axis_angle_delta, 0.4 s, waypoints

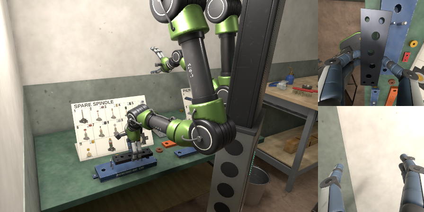R 514 -353 1236, 95 -30 4, -4 2 100, 126, tips 0 -75 146, 12 74 147, -12 74 147. L 301 132 903, -1 0 -100, 85 -53 -1, 44, tips 0 32 145, 12 -29 146, -12 -29 146. Base. Camera -227 832 1489, 47 -81 -37, -86 -51 4

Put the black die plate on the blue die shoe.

right position: 0.0 0.0 0.0; thumb: 0.0 0.0 0.0; index: 0.0 0.0 0.0; middle: 0.0 0.0 0.0
left position: 0.3 0.0 -1.2; rotation: -0.06 -0.35 0.94 1.7; gripper: 2.9; thumb: 0.0 -3.0 -1.0; index: 0.0 2.5 -0.9; middle: 0.0 2.4 -0.8
base: 0.0 0.0 0.0
